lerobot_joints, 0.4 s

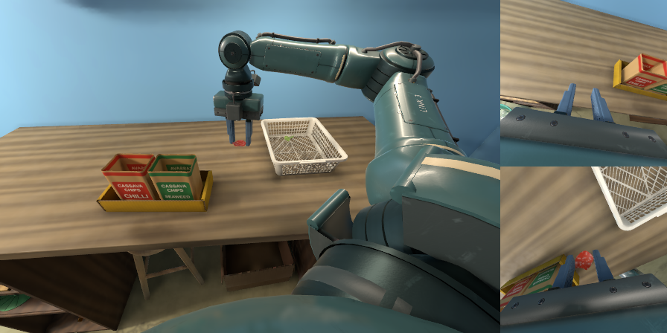R joints 118 63 -106 103 104 -95 95, 436 -324 141, 0 0 -100, -82 -57 0, 34. L joints 111 57 -106 98 -78 45 0, 582 208 177, 56 -46 -69, -63 -77 0, 30. Torso joints 313. Base. Head -41 40. Camera 93 -56 411, 57 -51 -64, -66 -75 0
{"right_j1.pos": 117.7, "right_j2.pos": 63.0, "right_j3.pos": -106.5, "right_j4.pos": 103.2, "right_j5.pos": 103.8, "right_j6.pos": -95.4, "right_j7.pos": 94.6, "right_grip.pos": 31, "left_j1.pos": 111.5, "left_j2.pos": 57.4, "left_j3.pos": -105.5, "left_j4.pos": 98.4, "left_j5.pos": -78.4, "left_j6.pos": 44.7, "left_j7.pos": 0.4, "left_grip.pos": 27, "t1.pos": 313.2, "forward.pos": 0.0, "left.pos": 0.0, "turn_left.pos": 0.0, "pan.pos": -41.5, "tilt.pos": 40.1}

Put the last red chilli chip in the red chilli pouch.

{"right_j1.pos": 115.3, "right_j2.pos": 43.1, "right_j3.pos": -104.5, "right_j4.pos": 91.9, "right_j5.pos": 108.2, "right_j6.pos": -92.2, "right_j7.pos": 96.4, "right_grip.pos": 31, "left_j1.pos": 111.5, "left_j2.pos": 57.4, "left_j3.pos": -105.5, "left_j4.pos": 98.4, "left_j5.pos": -78.3, "left_j6.pos": 44.7, "left_j7.pos": 0.3, "left_grip.pos": 27, "t1.pos": 312.9, "forward.pos": -0.1, "left.pos": 0.0, "turn_left.pos": 0.0, "pan.pos": -41.4, "tilt.pos": 40.1}
